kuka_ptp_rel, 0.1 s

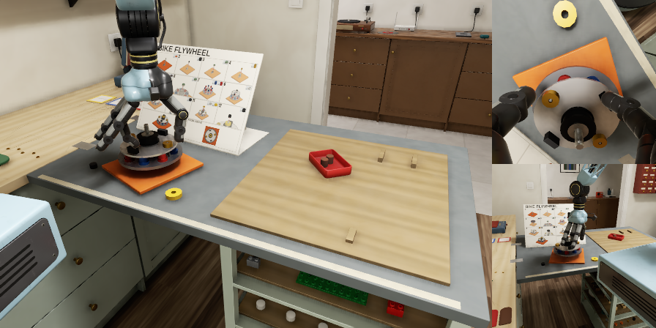R joints 22 37 31 116 -30 36 -98, 638 37 116, -2 2 -100, -60 80 3, 84, tips 0 -62 176, 30 122 159, 0 46 176, -30 125 157. Torso joints 549. Camera -69 -413 474, 84 25 -48, 28 -96 -2

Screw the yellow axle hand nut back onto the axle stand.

PTP_REL {A1 0.34, A2 -0.06, A3 -0.24, A4 0.73, A5 -0.30, A6 -0.70, A7 -0.08}
GRIP(67.1)
SET_thumb({thumb_x 0.0, thumb_y 2.9, thumb_z 0.1})
SET_middle({middle_x 0.0, middle_y -0.7, middle_z -0.9})
